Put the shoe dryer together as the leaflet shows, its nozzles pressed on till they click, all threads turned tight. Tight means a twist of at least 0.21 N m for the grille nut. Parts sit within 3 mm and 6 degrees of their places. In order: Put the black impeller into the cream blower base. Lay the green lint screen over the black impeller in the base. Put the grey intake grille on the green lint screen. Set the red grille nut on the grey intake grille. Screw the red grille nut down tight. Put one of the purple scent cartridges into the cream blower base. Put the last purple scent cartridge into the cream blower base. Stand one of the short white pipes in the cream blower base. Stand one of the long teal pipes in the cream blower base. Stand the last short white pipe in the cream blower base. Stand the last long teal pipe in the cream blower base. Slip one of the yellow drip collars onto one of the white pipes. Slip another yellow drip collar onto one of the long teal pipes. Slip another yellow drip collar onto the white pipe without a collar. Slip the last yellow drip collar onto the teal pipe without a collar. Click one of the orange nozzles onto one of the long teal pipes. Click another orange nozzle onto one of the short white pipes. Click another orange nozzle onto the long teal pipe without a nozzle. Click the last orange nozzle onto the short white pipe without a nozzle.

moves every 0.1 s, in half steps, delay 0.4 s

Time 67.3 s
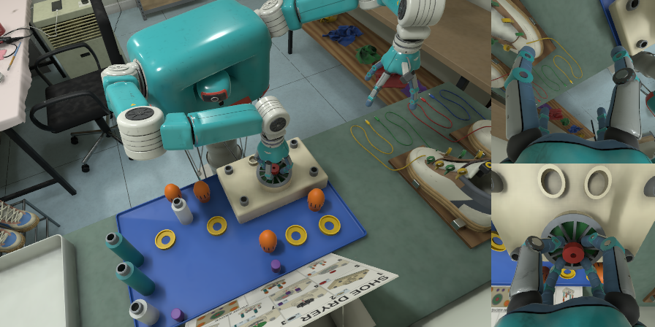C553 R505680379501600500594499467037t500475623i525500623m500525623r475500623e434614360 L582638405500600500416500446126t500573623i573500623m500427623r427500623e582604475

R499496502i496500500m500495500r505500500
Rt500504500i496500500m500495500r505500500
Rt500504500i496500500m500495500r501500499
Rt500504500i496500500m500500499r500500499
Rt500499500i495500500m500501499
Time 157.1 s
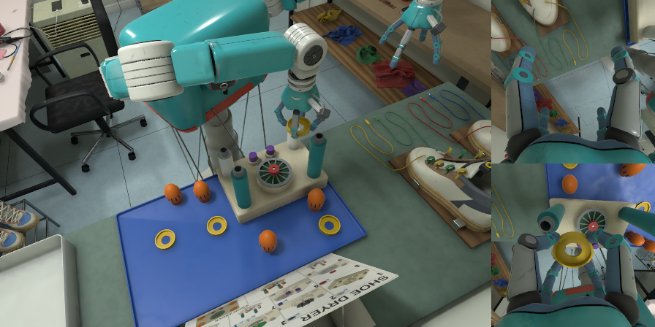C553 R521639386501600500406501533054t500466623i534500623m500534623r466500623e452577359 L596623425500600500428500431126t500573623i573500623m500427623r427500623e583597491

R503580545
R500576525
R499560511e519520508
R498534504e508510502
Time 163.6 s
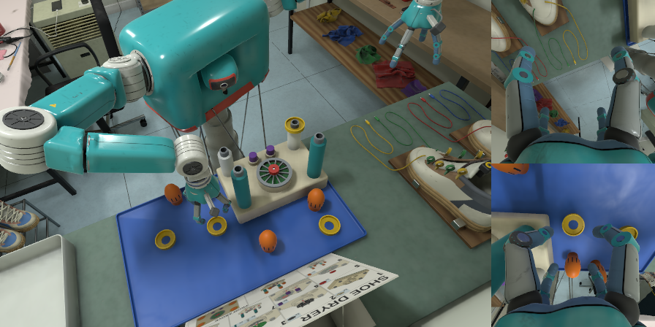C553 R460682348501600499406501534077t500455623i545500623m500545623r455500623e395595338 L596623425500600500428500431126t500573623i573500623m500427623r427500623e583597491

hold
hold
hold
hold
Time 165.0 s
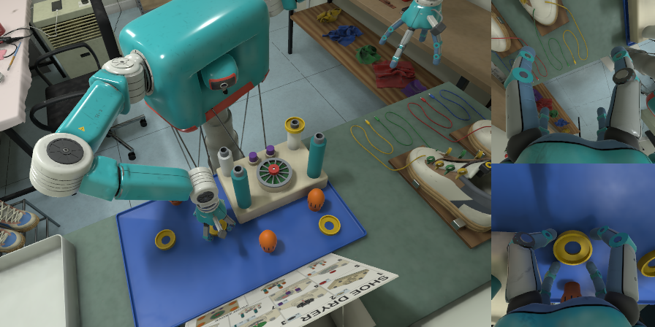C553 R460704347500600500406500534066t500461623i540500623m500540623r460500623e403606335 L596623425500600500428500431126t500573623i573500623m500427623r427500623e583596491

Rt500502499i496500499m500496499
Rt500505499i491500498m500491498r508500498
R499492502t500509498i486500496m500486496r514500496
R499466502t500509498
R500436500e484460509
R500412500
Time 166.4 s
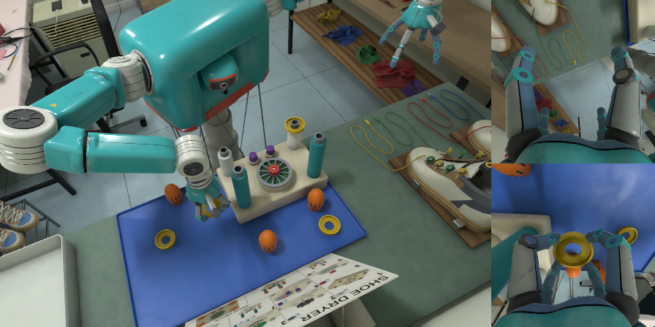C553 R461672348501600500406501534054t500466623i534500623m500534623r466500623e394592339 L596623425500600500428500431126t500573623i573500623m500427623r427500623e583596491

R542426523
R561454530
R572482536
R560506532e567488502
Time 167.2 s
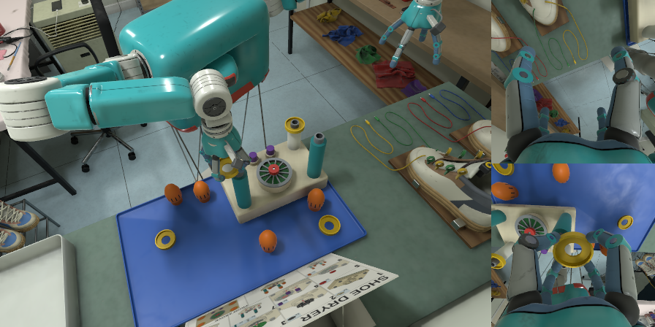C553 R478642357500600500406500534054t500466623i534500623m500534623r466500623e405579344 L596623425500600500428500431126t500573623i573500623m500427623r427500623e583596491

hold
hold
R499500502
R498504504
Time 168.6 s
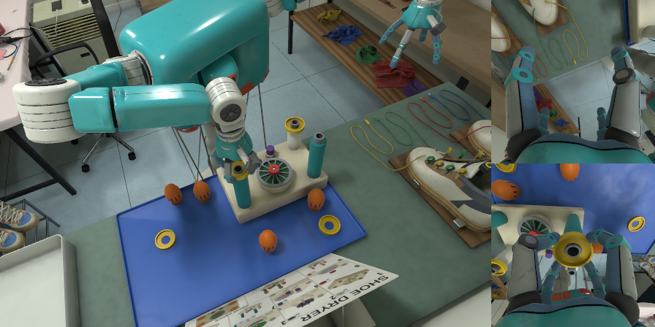C553 R482649359500600500406500534054t500466623i534500623m500534623r466500623e412580343 L596623425500600500428500431126t500573623i573500623m500427623r427500623e583597491

R499510502
R497522501
R497516501
hold
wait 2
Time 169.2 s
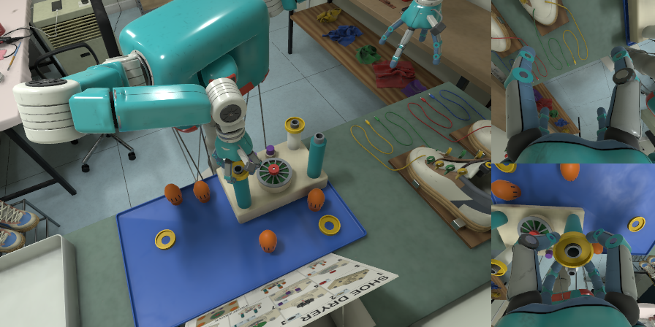C553 R482650359500600500406500534054t500466623i534500623m500534623r466500623e412580343 L596623425500600500428500431126t500573623i573500623m500427623r427500623e583597491

R499498502t500507499i490500498m500490498r510500498
Rt500502499i497500499m500497499r503500499
R499498502t500499500i501500500m500501500r499500500
Rt500498500i502500500m500502500r498500500
Rt500497500i503500500m500503500r497500500
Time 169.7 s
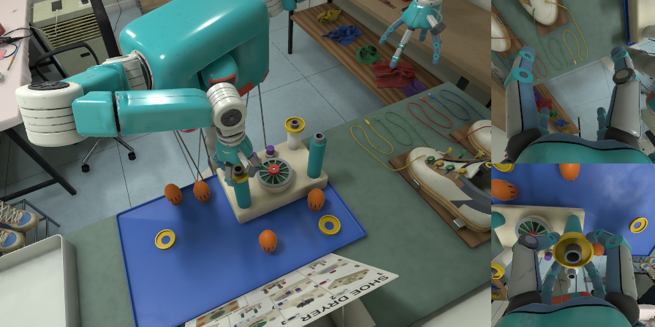C553 R482652359501600500406501534054t500466623i534500623m500534623r466500623e413581343 L596623425500600500428500431126t500573623i573500623m500427623r427500623e583597491

R497494501t500496500i504500500m500504500r496500500
R497474501i504500500
R499454502
R499454502t500498500m500502500r498500500
R499464502
R500480500
hold
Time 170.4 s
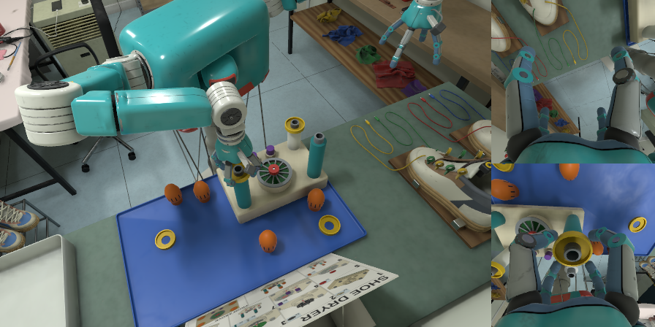C553 R482649359500600500406500534064t500461623i539500623m500539623r461500623e412580343 L596623425500600500428500431126t500573623i573500623m500427623r427500623e583597491

R499496502
hold
B500500499
B500500494
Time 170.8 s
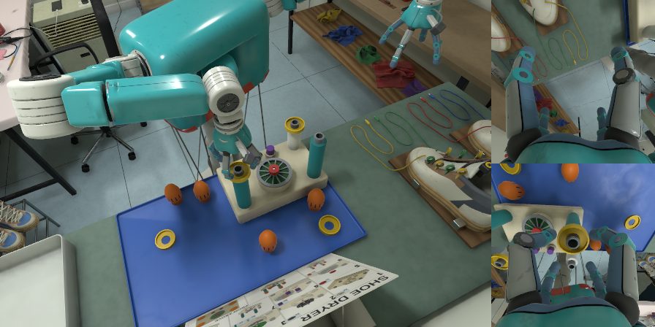C553 R482643359500600500406500534067t500460623i540500623m500540623r460500623e411578344 L596623425500600500428500431126t500573623i573500623m500427623r427500623e583597491

B499500483
B498500470
R495498502 L496496500 B497499458
L496496498 B496498450
R498498499 B495496441
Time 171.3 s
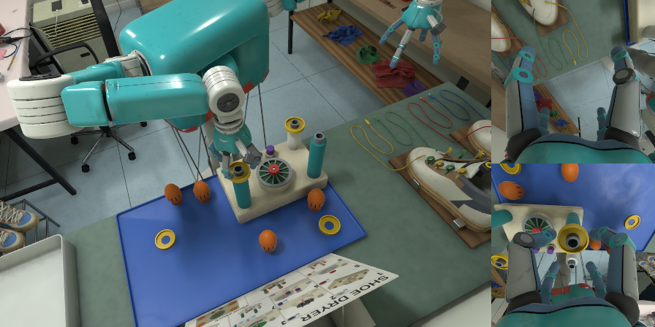C553 R481643359500600500406500534067t500460623i540500623m500540623r460500623e411578344 L596623425500600500428500431126t500573623i573500623m500427623r427500623e583597491

B495494432
L498498499 B495492426
B495490422
R498500499 B494488421
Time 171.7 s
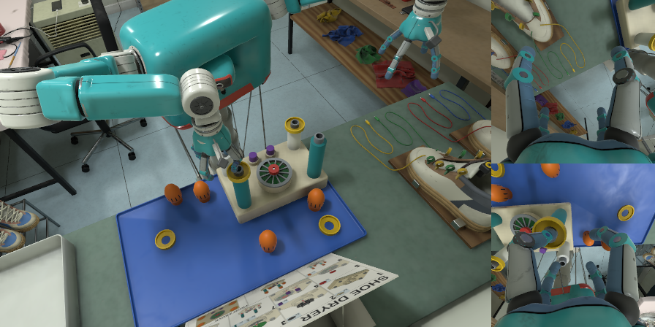C553 R467643358500600500411500547067t500460623i540500623m500540623r460500623e392578355 L589622408500600500419500441126t500573623i573500623m500427623r427500623e586597472

B494485422
B494482424
B494480429
B495477434
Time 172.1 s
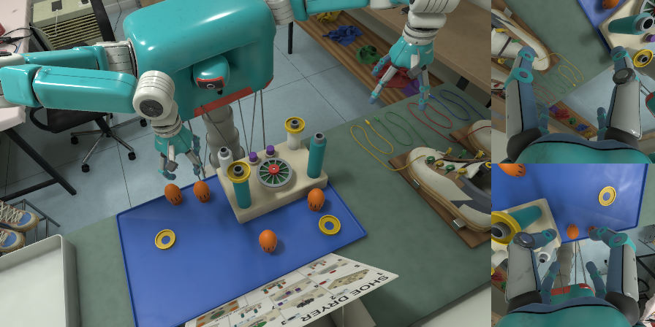C553 R447643360500600500422500562067t500460623i540500623m500540623r460500623e375578368 L576622386500600500410500457126t500573623i573500623m500427623r427500623e585597452

B496475440
B497473451
B499471460
B501470469
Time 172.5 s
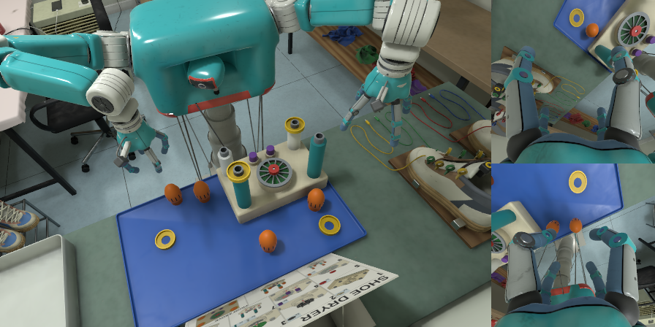C553 R423643367500600500438500578067t500460623i540500623m500540623r460500623e353578394 L555622363500600500402500479126t500573623i573500623m500427623r427500623e578597422

R500496500 L498496504
L503498504
R503496504
hold
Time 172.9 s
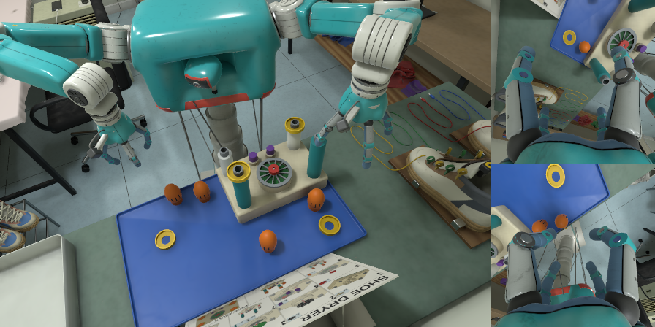C553 R413643372500600500447500585067t500460623i540500623m500540623r460500623e348578404 L544623354500600500401500489126t500573623i573500623m500427623r427500623e574597414

hold
hold
R506518485t500495500i506500500m500505500r494500500 B500500500
R511540467m500506500
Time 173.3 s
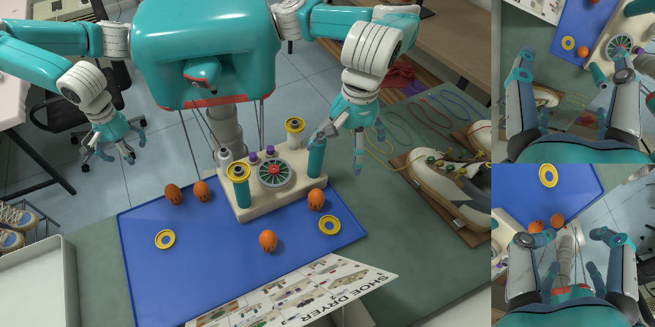C553 R410643373500600500449500586067t500460623i540500623m500540623r460500623e346578407 L541623352500600500400500493126t500573623i573500623m500427623r427500623e573597410

R512554456500498500500
R522568442500496500500t500498500 L507496504500498500500
R525570436 L510500503
R521566443498498499500 L502496505
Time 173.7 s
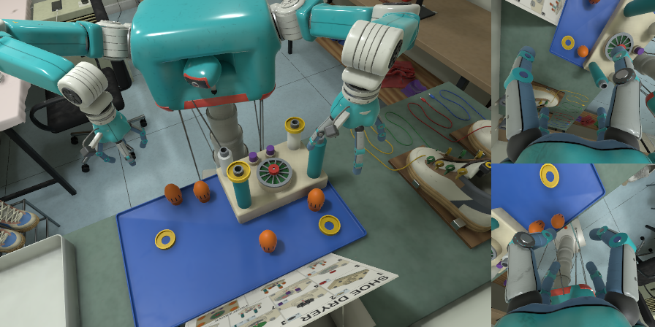C553 R411645372500600500449500586069t500459623i541500623m500541623r459500623e347579407 L540623351500600500400500493126t500573623i573500623m500427623r427500623e573597410

R514568448 L494494503
R513572446 L495498497
R515576447e542546468 L497500496500502500500
R515576451497498501500
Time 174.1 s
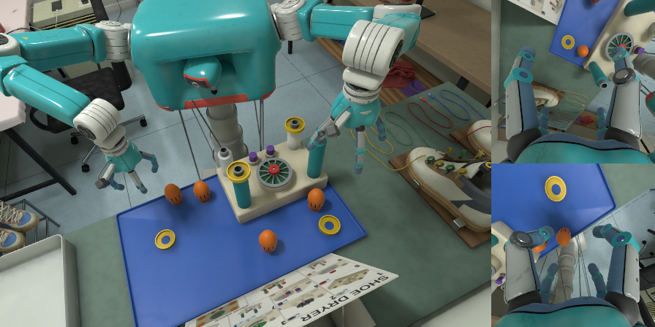C553 R416659360500600500448500585077t500455623i545500623m500546623r455500623e355587397 L542623352500600500400500492126t500573623i573500623m500427623r427500623e574597411

R513576459
R512580465
R508570477
R504554488
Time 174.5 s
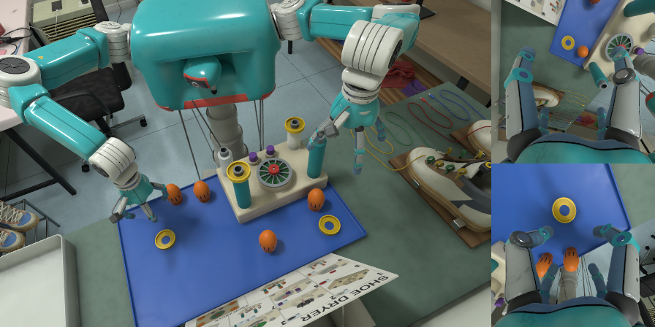C553 R419676347501600501447500585078t500455623i545500623m500546623r455500623e364598388 L541623351500600500400500492126t500573623i573500623m500427623r427500623e573597410

R502528496
hold
R501498503500498500500
hold
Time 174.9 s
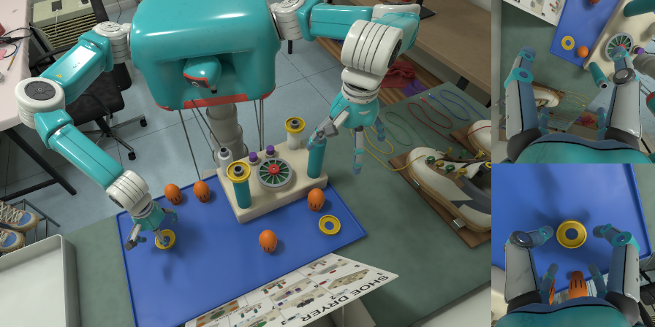C553 R422693339500600500446500584078t500455623i545500623m500546623r455500623e371610384 L541623351500600500400500493126t500573623i573500623m500427623r427500623e573597410

R499496502
R499498502t500504500i496500500m500496500r505500500
R501512503t500505500i495500500m500495500
R502526505500502500500t500505500i495500500m500495500r505500500
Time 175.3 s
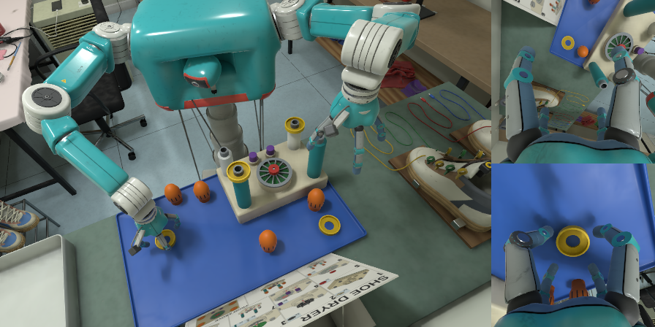C553 R422697338500600499446501584078t500455623i545500623m500546623r455500623e373613383 L541623352500600500400500493126t500573623i573500623m500427623r427500623e573596410

R500530504t500505500i495500500m500495500r505500500
R499524502t500505500i495500500m500495500r505500500
R499512502t500505500i495500500m500495500r505500500
Rt500505500i495500500m500495500r505500500
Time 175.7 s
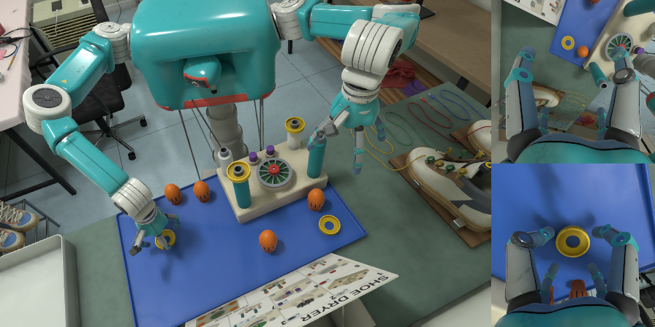C553 R422699339500600500446501584072t500457623i543500623m500543623r457500623e373614383 L541622352500600500400500493126t500573623i573500623m500427623r427500623e573596410

Rt500505500i495500500m500495500r504500500
Rt500505500i495500500m500495500r504500500
Rt500501500i497500500m500498500r502500500
Rt500505498i492500498m500492498r507500498
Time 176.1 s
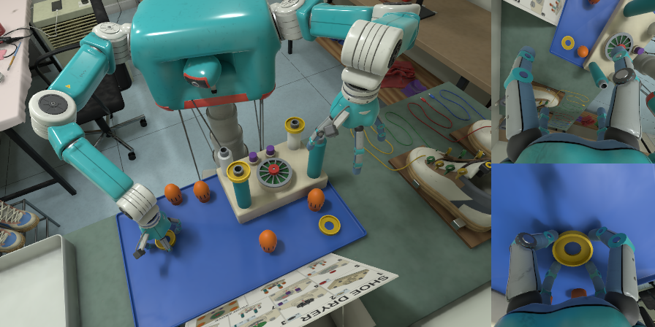C553 R422704339500600500447500584060t500464623i537500623m500537623r463500623e374617383 L541623352500600500400500493126t500573623i573500623m500427623r427500623e573596410

Rt500509498i487500497m500487497r513500497
R502492501t500510497i486500496m500486496r514500496
R503466504r513500497
R507434508
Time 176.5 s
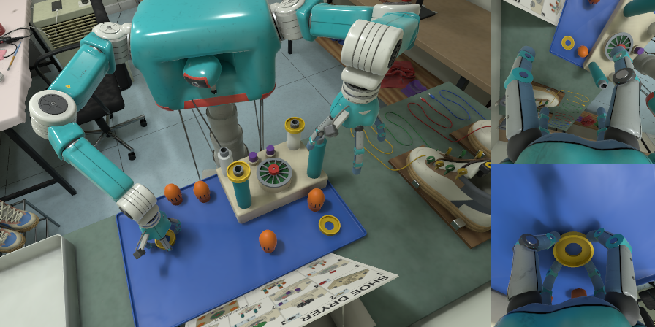C553 R422704339500600500446500584057t500466623i535500623m500536623r465500623e374617383 L541623352500600500400500493126t500573623i573500623m500427623r427500623e573596410

R517412518
R528402528
R538406539
R547414548500500500500e510438512
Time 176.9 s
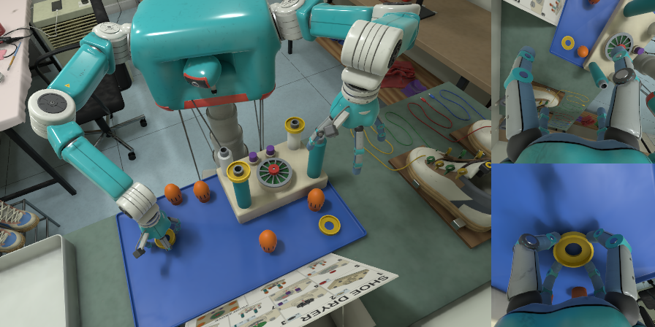C553 R423699339500600500446501584054t500467623i534500623m500535623r466500623e373613383 L541623351500600500400500493126t500573623i573500623m500427623r427500623e573596410

R552422555
R558430561
R564436563
R564442566
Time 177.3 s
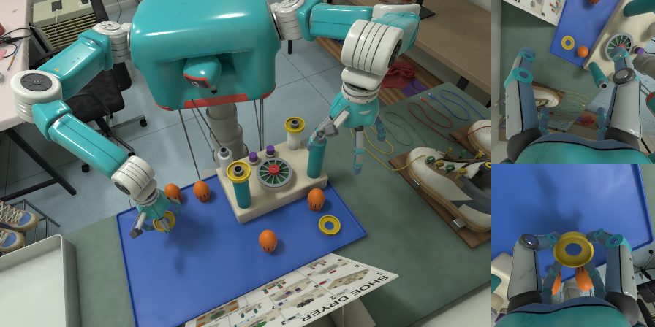C553 R428682345500600499446501584054t500467623i534500623m500535623r466500623e372603385 L541623352500600500400500493126t500573623i573500623m500427623r427500623e573596410

R566448567
R567452570
R571458572
R571464572
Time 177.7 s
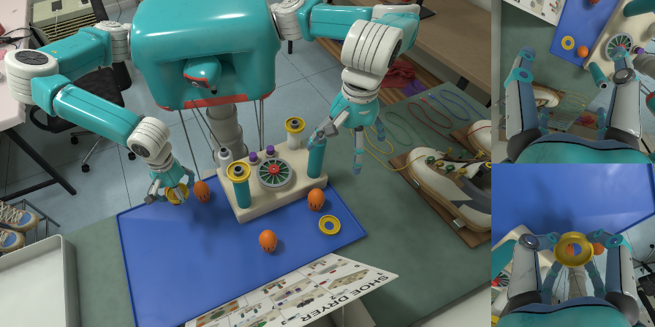C553 R441666358500600499446501584054t500467623i534500623m500535623r466500623e377591387 L541623352500600500400500493126t500573623i573500623m500427623r427500623e573597410

R567480570
R561498564e558486511
R543520546
R524532527
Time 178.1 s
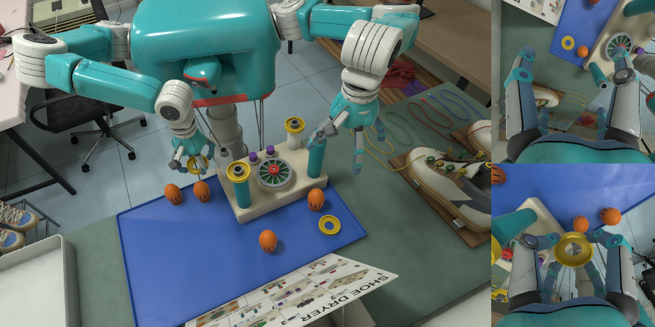C553 R456656373500600499446501584054t500467623i534500623m500535623r466500623e387584389 L541623352500600500400500493126t500573623i573500623m500427623r427500623e573597410

R508524511
R503510504
hold
hold
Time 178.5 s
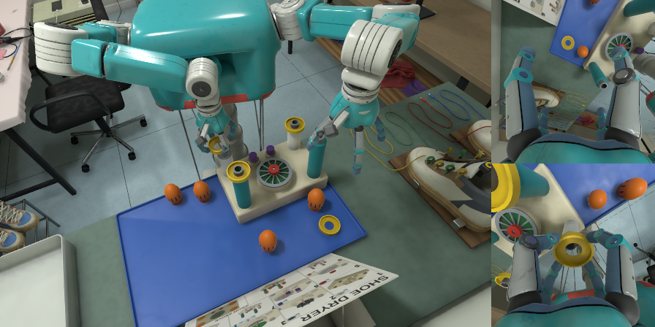C553 R468656386500600499446501584054t500467623i534500623m500535623r466500623e399581391 L541623352500600500400500493126t500573623i573500623m500427623r427500623e573597410

hold
R497500501
R499504502
R499506502
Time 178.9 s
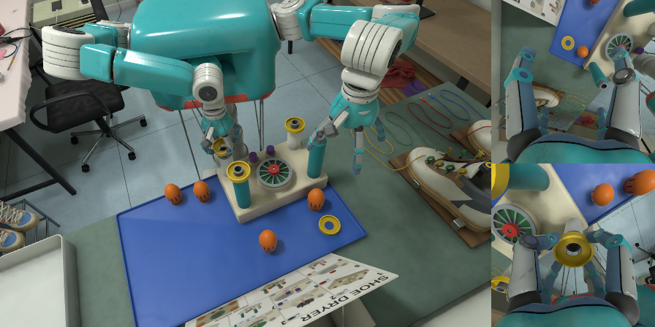C553 R470660387500600500446500584054t500467623i534500623m500535623r466500623e401583390 L541623352500600500400500493126t500573623i573500623m500427623r427500623e573597410

R499508502
R500510504
R500512504
R499508502
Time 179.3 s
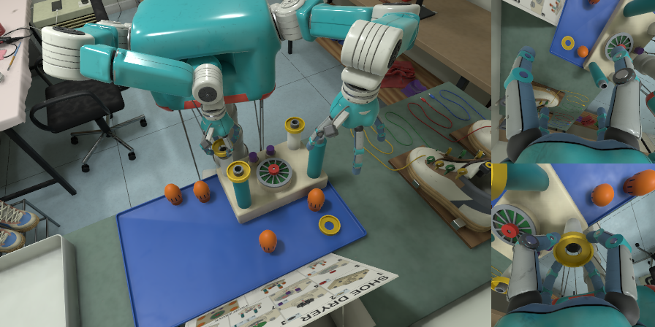C553 R470661387500600500446500584054t500467623i534500623m500535623r466500623e401583390 L541623352500600500400500493126t500573623i573500623m500427623r427500623e573597410

hold
hold
hold
R501510503
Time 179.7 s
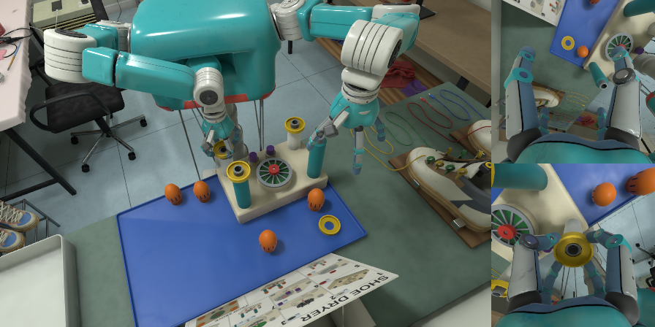C553 R470663388500600500446500584054t500467623i534500623m500535623r466500623e401585390 L541623352500600500400500493126t500573623i573500623m500427623r427500623e573597410

R501522503
R499516502
hold
hold
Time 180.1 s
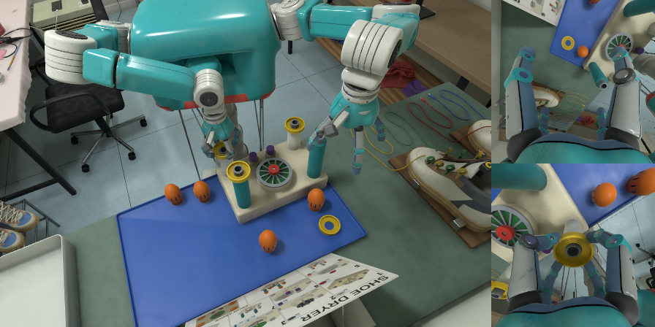C553 R469664387500600500446500584054t500467623i534500623m500535623r466500623e401585390 L541623352500600500400500493126t500573623i573500623m500427623r427500623e573597410

hold
R500498500t500506499i490500498m500490498r510500498 L500528496500510500500t500496500i496500500m500504500r504500500e505502503
R499496502t500502499i497500499m500497499r503500499 L502564488500522500500t500488500i488500500m500512500r512500500e509506505
Rt500499500i501500500m500501500r499500500 L502586483500530500500t500488500i488500500m500512500r512500500e510518503
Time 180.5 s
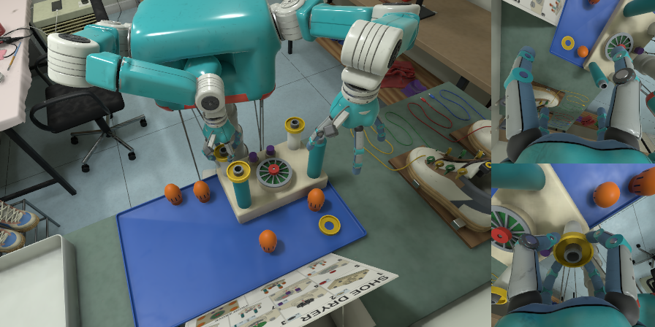C553 R469667388500600500446500584054t500467623i534500623m500535623r466500623e402586389 L541623352500600500400500493126t500573623i573500623m500427623r427500623e573597410

Rt500498500i502500500m500502500r498500500 L500596482500534500500t500490500i489500500m500511500r511500500e507536495
Rt500497500i503500500m500503500r497500500 L502600483499532502500t500494500i489500500m500511500r511500500e508546493
R500492500t500496500i504500500m500504500r496500500 L503604486499526502500t500495500i489500500m500511500r511500500
R495470497m500503500 L501604489498520499500t500495500i489500500m500511500r511500500
